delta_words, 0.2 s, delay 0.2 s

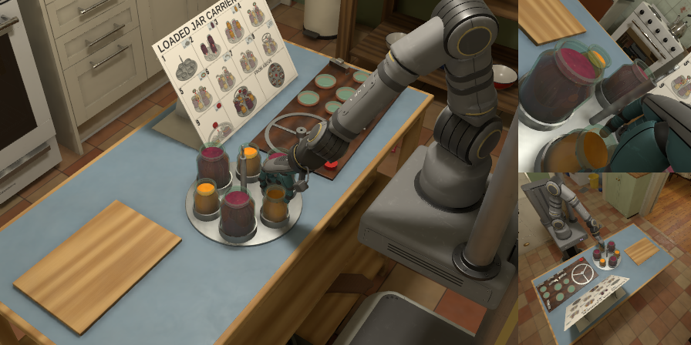R 39 935 921, 0 100 -2, -81 1 58, 27, tips 13 12 105, 13 66 105, 5 37 53. Base. Camera 1816, 0 69 73, 100 0 0

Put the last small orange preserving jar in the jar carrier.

R up 2 tipaway 0 open 4t500497500i500503500m500500500
